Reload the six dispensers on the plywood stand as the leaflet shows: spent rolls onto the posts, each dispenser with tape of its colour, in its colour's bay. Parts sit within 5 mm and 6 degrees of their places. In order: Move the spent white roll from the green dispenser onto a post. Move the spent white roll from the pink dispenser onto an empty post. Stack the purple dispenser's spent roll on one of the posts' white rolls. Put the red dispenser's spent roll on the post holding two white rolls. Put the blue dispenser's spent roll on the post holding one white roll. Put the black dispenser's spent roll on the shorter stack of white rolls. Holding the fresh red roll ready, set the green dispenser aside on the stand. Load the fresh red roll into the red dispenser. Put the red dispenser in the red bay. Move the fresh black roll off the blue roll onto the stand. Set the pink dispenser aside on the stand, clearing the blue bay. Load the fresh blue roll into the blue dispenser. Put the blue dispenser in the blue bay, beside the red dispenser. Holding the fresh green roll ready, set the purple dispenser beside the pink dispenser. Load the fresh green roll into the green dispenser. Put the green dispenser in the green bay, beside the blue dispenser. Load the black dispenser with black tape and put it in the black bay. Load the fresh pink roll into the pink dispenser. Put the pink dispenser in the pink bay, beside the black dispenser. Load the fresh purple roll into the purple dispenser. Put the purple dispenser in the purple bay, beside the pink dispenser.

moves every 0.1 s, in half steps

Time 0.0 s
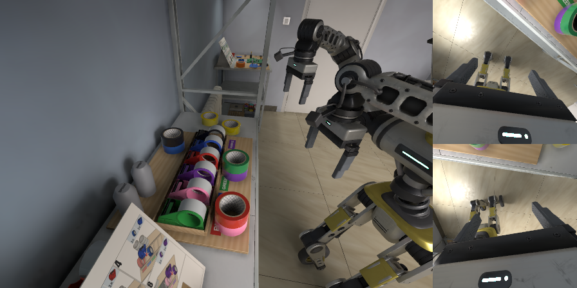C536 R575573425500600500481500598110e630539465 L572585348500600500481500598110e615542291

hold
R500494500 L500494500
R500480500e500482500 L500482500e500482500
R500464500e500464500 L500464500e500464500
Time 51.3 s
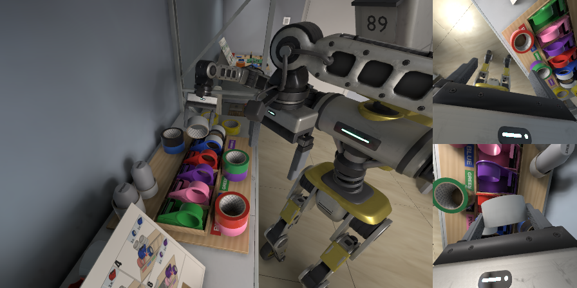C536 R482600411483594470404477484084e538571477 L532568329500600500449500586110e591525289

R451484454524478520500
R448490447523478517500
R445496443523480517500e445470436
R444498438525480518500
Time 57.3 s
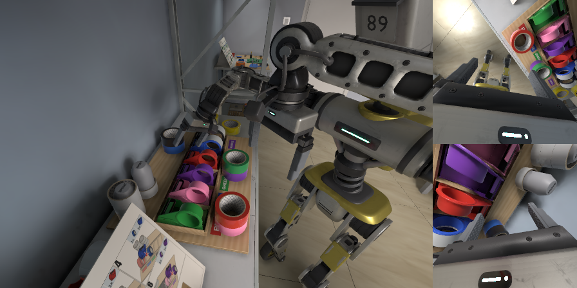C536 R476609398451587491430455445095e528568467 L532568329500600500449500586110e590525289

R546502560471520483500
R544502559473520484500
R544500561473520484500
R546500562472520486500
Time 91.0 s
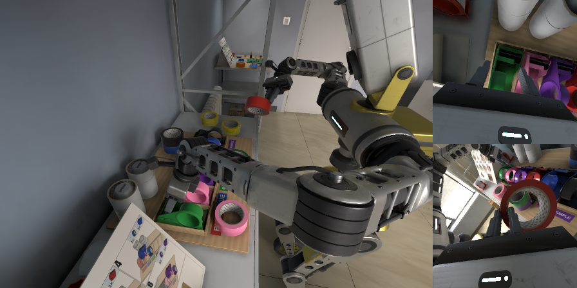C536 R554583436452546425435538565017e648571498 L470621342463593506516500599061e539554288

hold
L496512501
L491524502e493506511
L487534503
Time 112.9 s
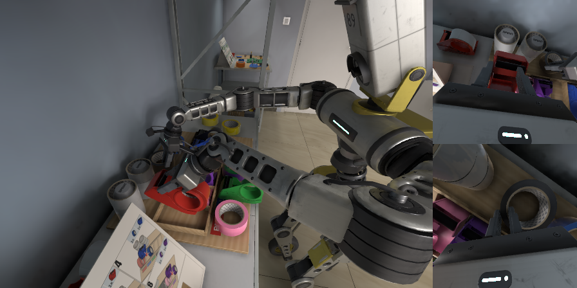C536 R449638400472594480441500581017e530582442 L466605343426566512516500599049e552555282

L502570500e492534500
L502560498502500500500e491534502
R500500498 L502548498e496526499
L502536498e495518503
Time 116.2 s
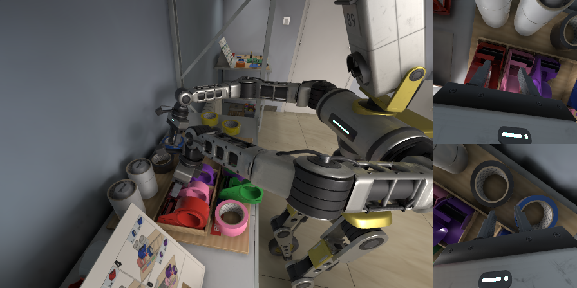C536 R454628426472594480441500581040e537578463 L472621358463593506516500599060e543559304

R507490549 L511500543
R504496528 L507502524
R501498513 L502502511
R501498504 L501500504
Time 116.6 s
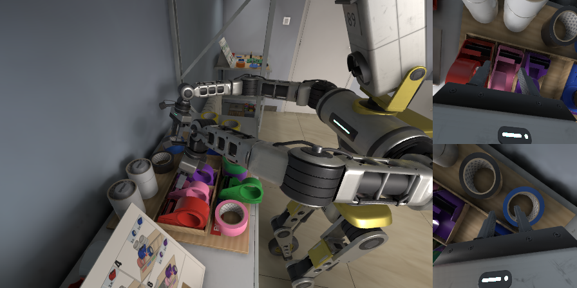C536 R455627433472594480441500581040e539577467 L473621364463593506516500599060e542559309

hold
hold
hold
R500516500 L494512501500502500500
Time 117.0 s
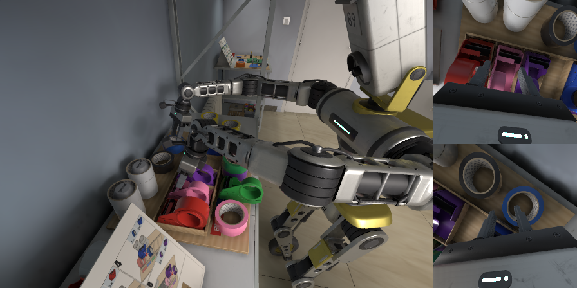C536 R455627433472594480441500581040e539577467 L474621365463593506516500599060e542559309

R500532500 L489524502
R500544500 L487534503500502500500
R502548500500502500500 L485538505500504500500
R502540500 L485542505500504500500
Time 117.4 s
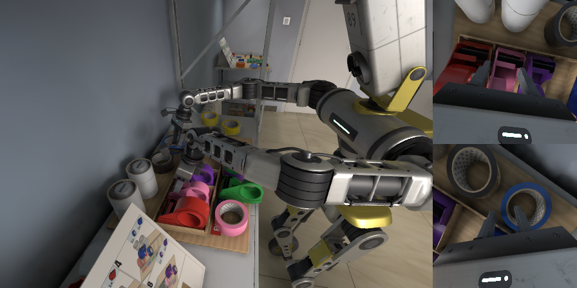C536 R455637433472594480442500581040e539581467 L470629365463593507518500598060e541564311

R500528500 L485538505500504500500
R500514500 L487528503
L493518503
L498508502
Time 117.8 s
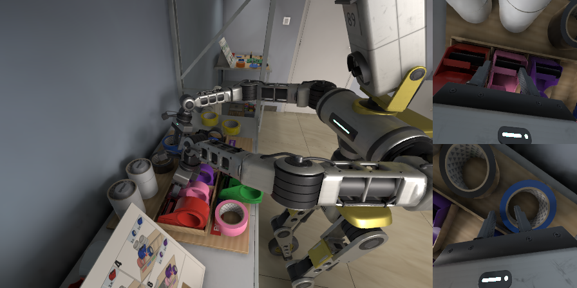C536 R455640433472594480442500581040e539583467 L468635366464593507520500598060e540569314

L498504500
hold
R500500500500500500460 L500500500500500500470
hold
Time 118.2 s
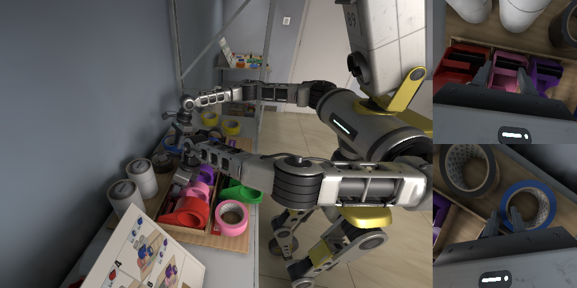C536 R455639433472594480442500581017e539583467 L468635366463593507520500598049e540569315

hold
hold
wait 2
R500482500 L500484500
R502460500498498500500 L500468500
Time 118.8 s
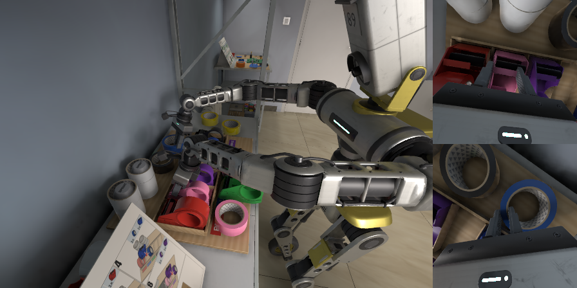C536 R455638433472594480442500581017e539583467 L468634366463593507520500598049e540569314

R515432497492494500500 L504454499e503466495
R532414493483488502500 L511446496500496500500e507460487
R551410491477484503500 L532440487500490500500e509454467
R563414492475482503500 L554440477500486500500e516446448
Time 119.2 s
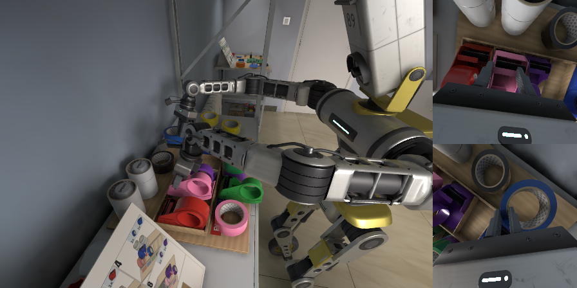C536 R460624432473591470437507577017e544578475 L470625365463593506517500598049e542560311

R578424489475482503500 L568440472500482500500e521444445
R591438488473482502500 L574442473500478498500e525442452
R599452487473482500500 L577448485500474498500
R603460488473482502500 L580456498500470498500
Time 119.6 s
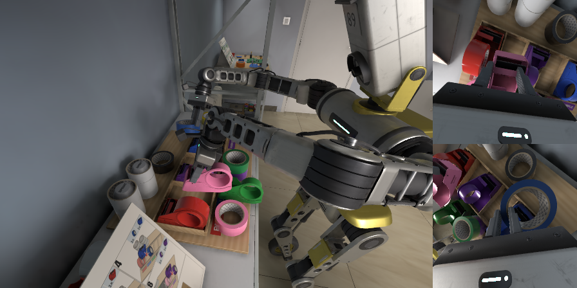C536 R481607430477582447426521564017e558577488 L487610360462593500500500600049e547548300

R605464487475480503500 L578468509500466500500
R605462489475480501500 L572478518498466500500
R605462489473482502500 L566486527498466498500e507468532
R605464489473482502500 L561492530500468498500e506472538
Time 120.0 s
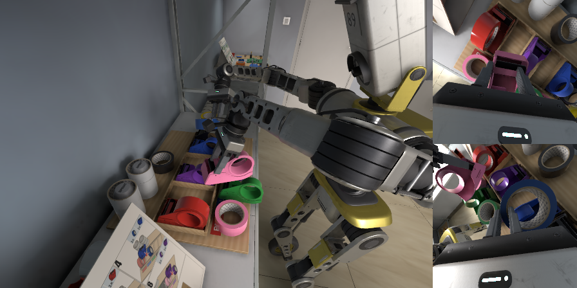C536 R504599427484569430418530548017e576576498 L503605363464593490475500597049e549540303

R607464489473482502500 L550496526500476500500
R605462489475482503500 L533498518500484500500
R599464489477482501500 L516498510500490500500
R590466492477484501500e574478508
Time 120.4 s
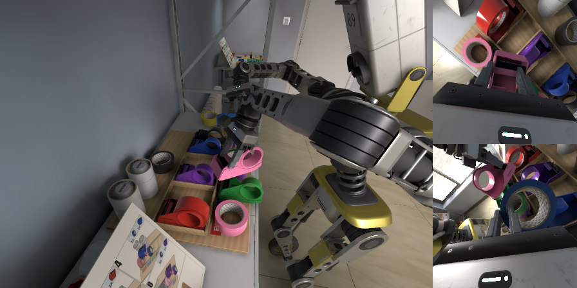C536 R527591425493555417412536531017e595570503 L511604368465593485461500592049e550537308

R569474495482488500500e558490505
R546482496487492501500e539494501
R523492497
hold
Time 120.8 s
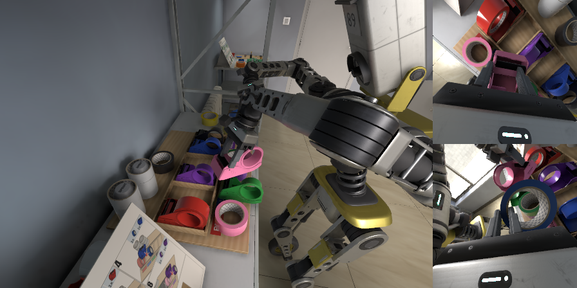C536 R538587424498546411410538521017e604568503 L511604368465593485461500592049e550537308

hold
hold
B500500497
B500500487
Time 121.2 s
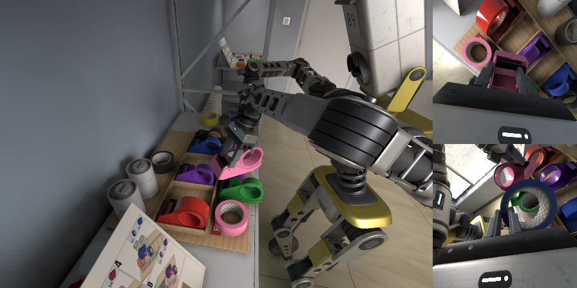C536 R539587424498546411410538522017e604568503 L511604368465593485461500592049e550537309

L500500500 B500500473
R502500502 B500500460
L502500502 B500500449
R502498502 B500500440
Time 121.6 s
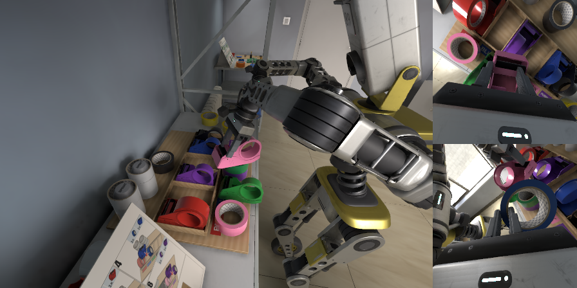C536 R546587435486546413414538534017e620568505 L511604383464593490475500597049e542537317

B500500433
B500500429
L500498502500502500500 B500500428
B500500430
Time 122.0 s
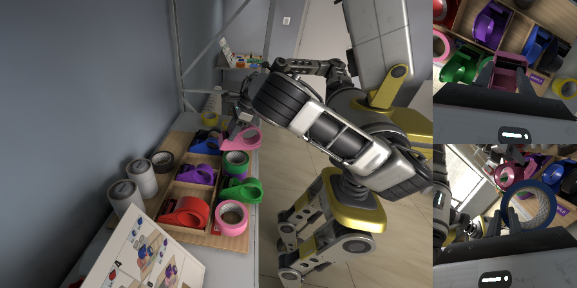C536 R561587450467546418424538552017e648568502 L515604408462593499497500600049e532537336

B500500434
B500500441
L500500498 B500500451
B500500462
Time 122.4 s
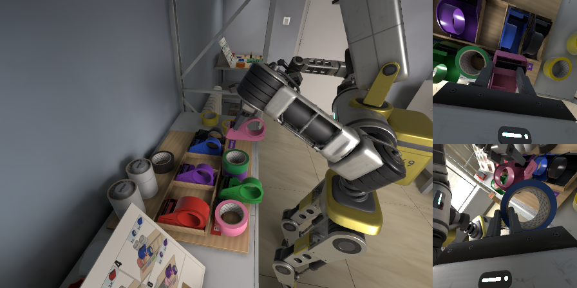C536 R575587459453546425434538564017e671568495 L523604425462593505514500599049e526537353

B500500475
R498500498 B500500489
L498500498
L498500498500498498500
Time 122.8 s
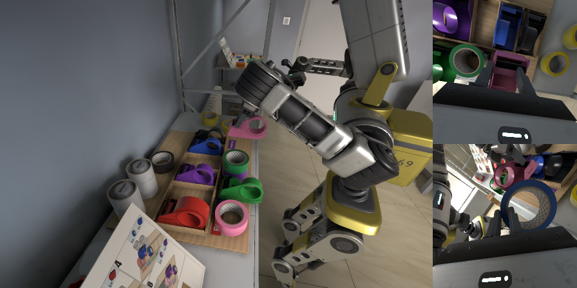C536 R578587461451546426436538566017e676568492 L524604428463593506518500598049e525537357

hold
L500498500500500500500
hold
hold
L500516498
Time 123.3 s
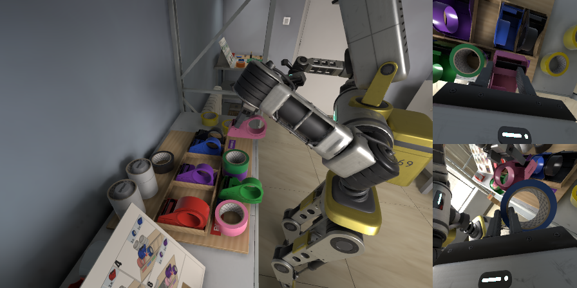C536 R578587461451546426436538566017e676568492 L524604428463593506517500599049e525537357

L500538498
L498560498500500502500
L498574498
L499576496
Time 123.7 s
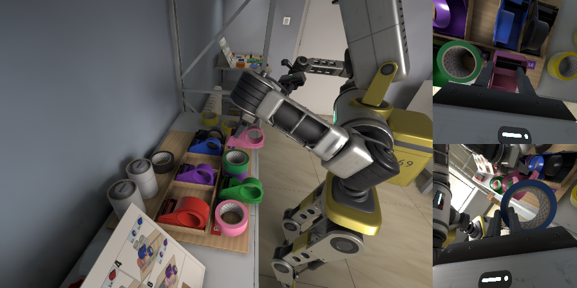C536 R578587461451546426436538566017e676568492 L524619427462592506517501599049e523543359

L499570496502500502500e495528515
L500554498e499520514
L500538500e498518510
L500532500e496518507
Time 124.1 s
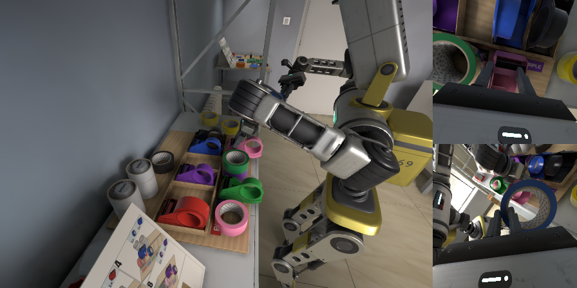C536 R578587461451546426436538566017e676568492 L523630427461592506517500599049e522548362

L500530500e498516508
L500526500
L500518500
L500510498
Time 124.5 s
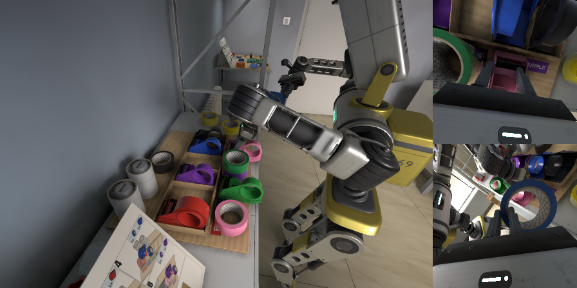C536 R578587461451546426436538566017e676568492 L523635427461592507517500599049e522552364

hold
hold
L500500500
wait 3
L500500500500500500511
hold
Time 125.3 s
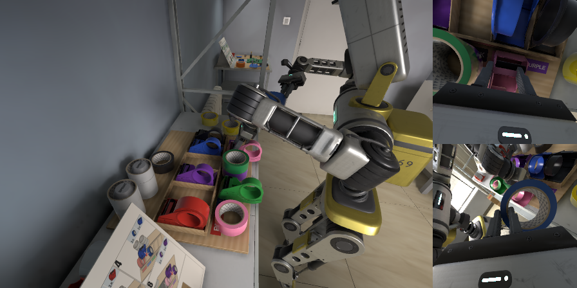C536 R578587461451546426436538566017e676568492 L523635427461592506517500599059e522552363

hold
hold
L500498500
L507486497
L513472497
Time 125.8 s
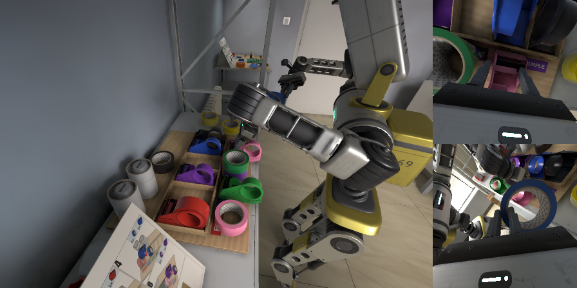C536 R578587461451546426436538566017e676568492 L524633427461592507517500599060e522551363

L500450498
L477432501
L443438506
L416454510498500498500e493492476
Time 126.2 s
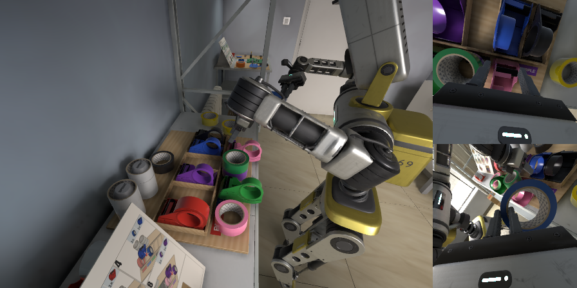C536 R578587460451546426436538566017e676568492 L516620428462592506517500599060e521546358

L401476511e491506484
L395492511e489520493
L399506510e489528502
L406516510500500500500e492532506
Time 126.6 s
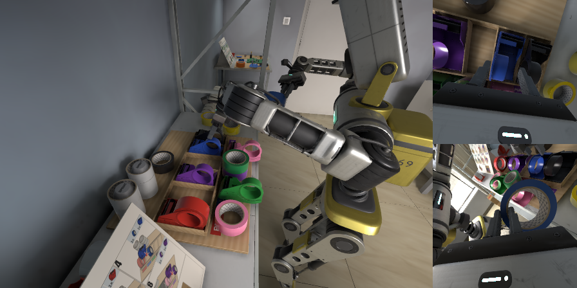C536 R578587461451546426436538566017e676568492 L493619430463593506517500599060e519550357

L428518509
L456512506
L479506503502500500500
L489504502
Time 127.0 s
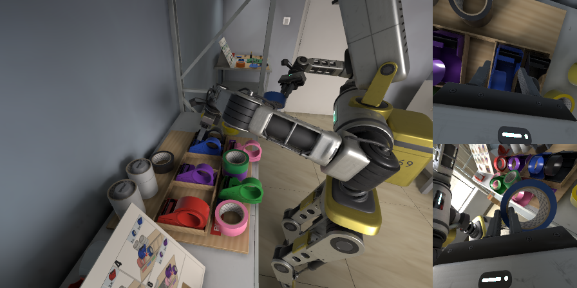C536 R578587461451546426436538566017e676568492 L484621431463593506517500599060e518555359

hold
hold
hold
hold
L494516501
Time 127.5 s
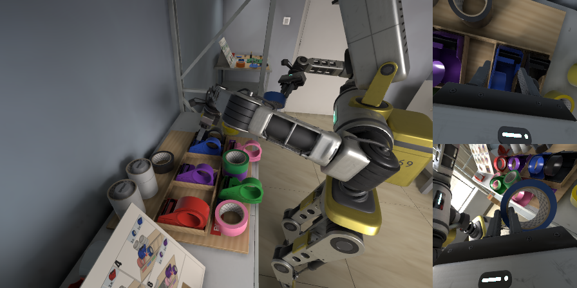C536 R578587461451546426436538566017e676568492 L484621431463593506516500599060e518555359

L487534503500502500500
L480548506
L478552505500502500500
L483544502
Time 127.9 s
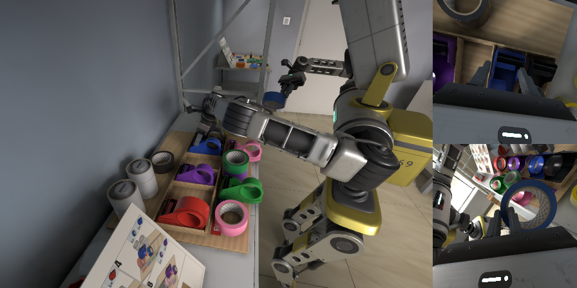C536 R578587461451546426436538566017e676568492 L481630432463593507517500598060e518562361

L489530502500502500500
L495514503
hold
L500500500
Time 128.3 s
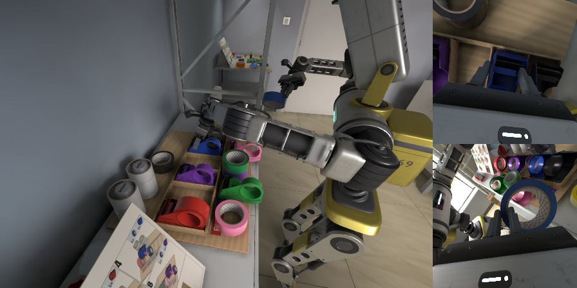C536 R578587461451546426436538566017e676568492 L479635433464593507519500598060e518565362

L500500498500500500470
hold
L498500500
hold
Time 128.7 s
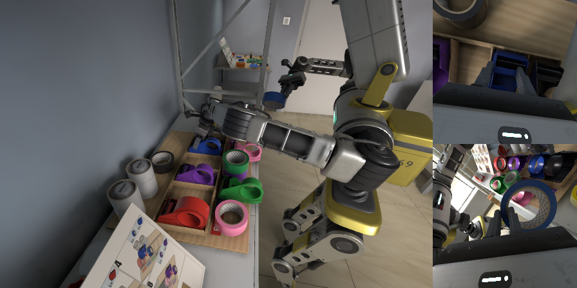C536 R578587461451546426436538566017e676568492 L479635432464593507519500598049e518565362

hold
hold
R484494488 L500484500e502484498
R466490476 L502464500e503474497
R446484459 L507448497502500500500e500468484
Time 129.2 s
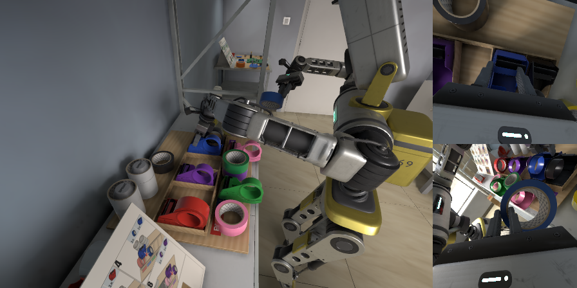C536 R574586458451546426436538566017e672569495 L479631432463593507519500598049e518562362

R430480447 L514442491507502497500e495460468
R419476441 L532440478518504494500e484456433
R416474438500500502500 L552442469528506492500e480458405
R414474436 L553450473533506491500
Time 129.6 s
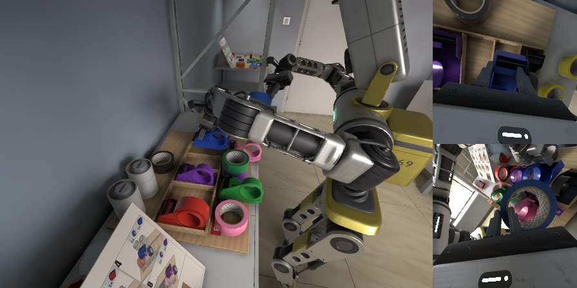C536 R557582445452547426435538566017e651574503 L486619428467592520521487597049e515553348

R414476438 L545456483533508489500
R417476442 L536464494533508489500
R424478446e398490496 L531468499535508489500
R444484459500500500500e422486491 L528470502535508489500
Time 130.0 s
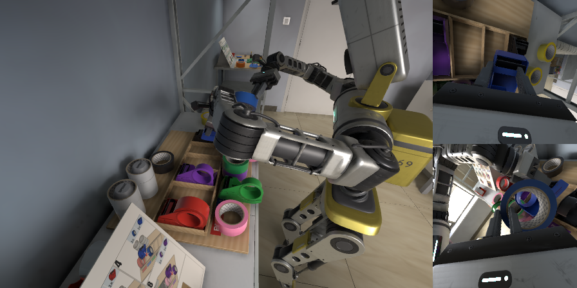C536 R539577432452546426435538566017e626575504 L494610426475586545525460588049e514552330

R463488473e449490491 L526470504535508489500
R482494488 L525472506533508489500
R495498497500500502500 L523474507533508491500
L517478506526506492500
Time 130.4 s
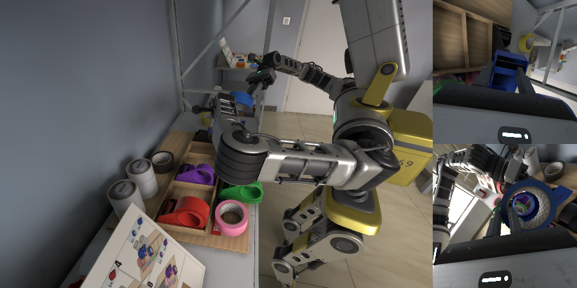C536 R534575428452546425435538566017e619573503 L500603427486571569526435572049e513557319

R500500502 L512482503520504494500
L508490502511502496500
hold
L502500500502500500500
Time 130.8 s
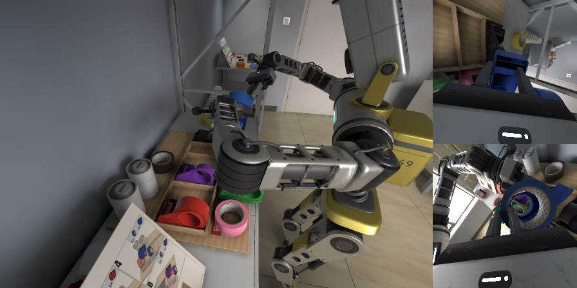C536 R534575428452546425435538566017e619574503 L501601428488566574525430567049e514560315

L502500500
hold
hold
R496510489
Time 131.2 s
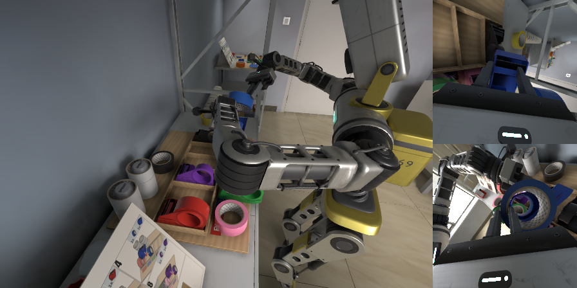C536 R533575428452546426435538566017e619574503 L502601428488566574525429566049e514560315

R491524477
R486536470498500500500
R486540470
R489536475
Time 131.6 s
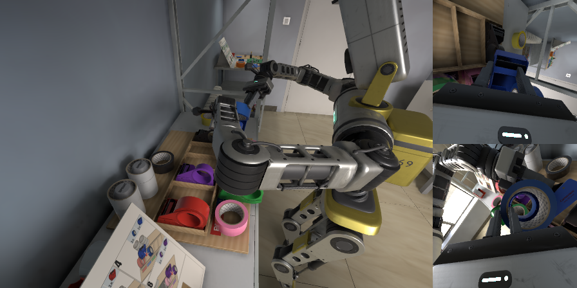C536 R530584422452546425435539565017e615576502 L502601428488566574525430566049e514560315

R490526481
R493520486
R494514488
R497514487
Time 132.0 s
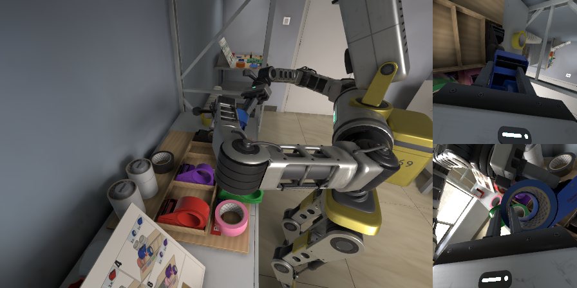C536 R529588419452546425435539565017e613578501 L502601428488566574525430566049e514560315

R495516485
R494518482e490498498 L500500500500500498500
R492518480
R494518480
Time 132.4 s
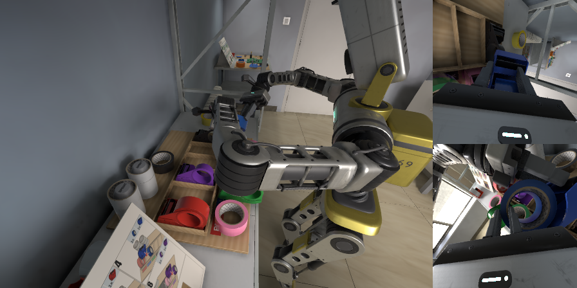C536 R527592415452546425435539566017e610578501 L502601428488566574525429566049e514560315

R496516483
R498510489
hold
hold
R500500500500500500500
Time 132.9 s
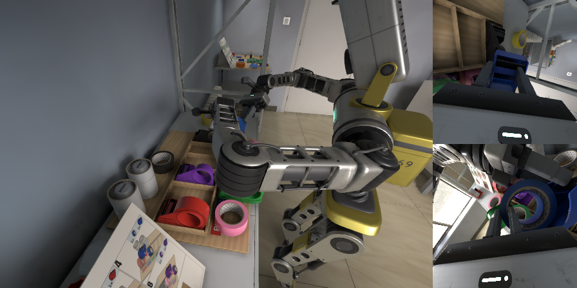C536 R527594414451546426435538566017e609579500 L501602427489566575526430566049e514560315

hold
hold
L502496502500498498500
R500500500
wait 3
R500500498500500500517
